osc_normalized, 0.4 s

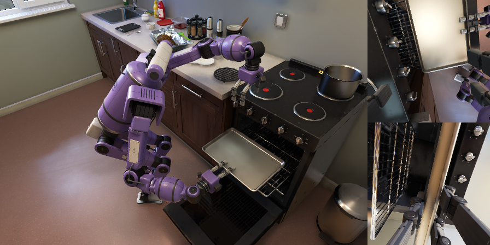R 545 -341 687, 79 62 4, -3 -2 100, 15. L 643 -164 1020, 0 0 -100, -79 -62 0, 128. Camera 340 -1138 1708, -2 76 -65, 100 -1 -5

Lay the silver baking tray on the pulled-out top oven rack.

[0.176, 0.142, -0.439, 0.000, 0.000, 0.000, 1.00, 0.000, 0.000, 0.000, 0.000, 0.000, 0.000, -1.00]
